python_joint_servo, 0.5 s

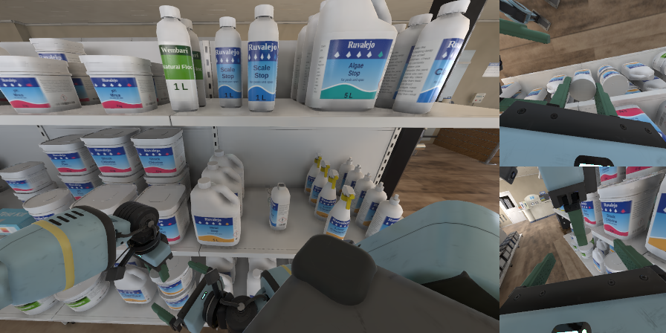R joints 36 43 -70 126 -43 -54 82, 430 -94 131, 93 35 -15, 35 -94 0, 110. L joints 107 -7 -113 61 -75 73 -4, 498 -69 133, 0 1 -100, 94 35 0, 43. Torso joints 498. Camera 107 -63 628, 64 -61 -46, -69 -73 0
right.servo_j([0.620, 0.744, -1.230, 2.200, -0.750, -0.941, 1.429])
right.gripper.move(0.110)
left.servo_j([1.860, -0.120, -1.964, 1.072, -1.304, 1.266, -0.074])
left.gripper.move(0.043)
torso.move(0.498)

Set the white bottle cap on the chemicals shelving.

right.servo_j([0.755, 0.625, -1.208, 2.017, -0.626, -0.874, 1.397])
right.gripper.move(0.075)
left.servo_j([1.861, -0.120, -1.964, 1.076, -1.305, 1.265, -0.071])
left.gripper.move(0.031)
